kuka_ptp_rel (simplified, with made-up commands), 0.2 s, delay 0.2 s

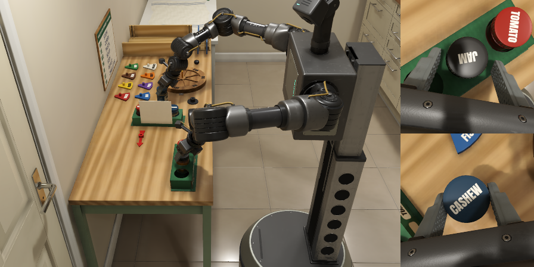R joints 94 38 -119 75 -53 -19 -24, 695 -433 85, 45 -25 -86, -48 -88 0, 53. L joints 98 24 -122 113 -35 -24 -55, 541 83 90, 37 -36 -85, -70 -72 0, 68. Torso joints 737. Base. Camera 402 1383 1141, 5 -81 -59, -100 -5 -1

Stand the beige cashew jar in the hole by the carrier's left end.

R: PTP_REL {A1 3.79, A2 -0.48, A3 1.65, A4 5.49, A5 -4.17, A6 0.69, A7 1.53}
R: GRIP(42.9)
L: PTP_REL {A1 1.31, A2 6.50, A3 -2.08, A4 1.72, A5 1.99, A6 1.77, A7 -5.32}
